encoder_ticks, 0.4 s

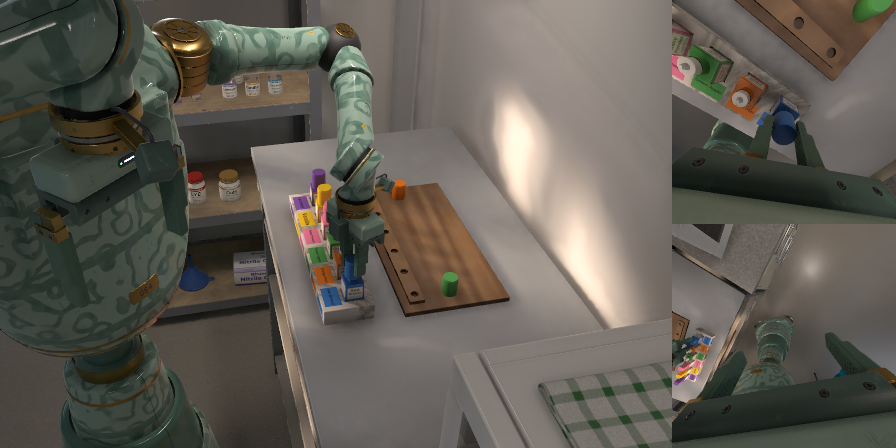R joints 137 39 -103 95 -101 128 -170, 408 -202 500, 0 0 -100, 0 -100 0, 110. L joints 74 69 -96 122 96 -87 149, 343 308 106, 0 -1 -100, 92 -39 0, 29. Torso joints 435. Base. Camera 822 -502 879, -44 68 -59, 84 54 0
3607,2497,875,3132,897,3509,111,110,2885,2835,954,3438,3144,1063,3739,29,435,0,0,2048

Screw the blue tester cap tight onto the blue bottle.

3606,2495,874,3129,896,3508,110,110,2861,2831,972,3429,3135,1065,3281,23,435,0,0,2048
